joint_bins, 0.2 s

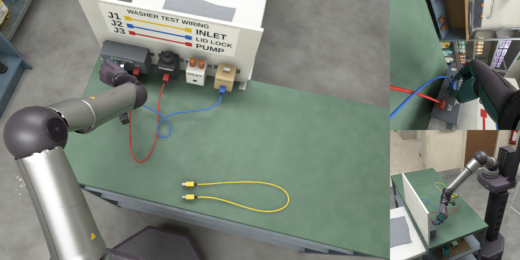R joints -31 62 -28 85 -55 -48 -4, 694 231 79, 71 4 -70, 1 100 6, 7, tips 14 32 124, 16 61 125, 7 45 63, -10 43 56, -22 42 51. Torso joints 807. Base. Camera 216 -147 987, 34 8 -94, 23 -97 0

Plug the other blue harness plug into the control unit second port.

129 133 130 125 129 127 126 0 128 126 129 128 130 129 128 128 128 128 128 128 128 128 128 128 128 128 128
